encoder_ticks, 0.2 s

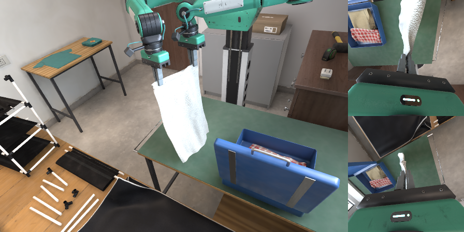R joints 95 13 -95 62 -86 83 -115, 747 -45 1186, 9 5 -99, -28 -96 -8, 5. L joints 103 17 -102 96 99 -85 60, 566 13 1186, 2 7 -100, -28 -96 -8, 5. Torso joints 808. Base. Camera 1295 408 1610, -61 -45 -65, -51 85 -11
3128,2191,970,2748,1070,2996,742,5,3219,2246,889,3137,3178,1085,2733,5,808,0,0,2048

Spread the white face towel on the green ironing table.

3129,2191,969,2749,1069,2996,741,3,3218,2246,889,3136,3179,1084,2734,0,808,0,0,2048
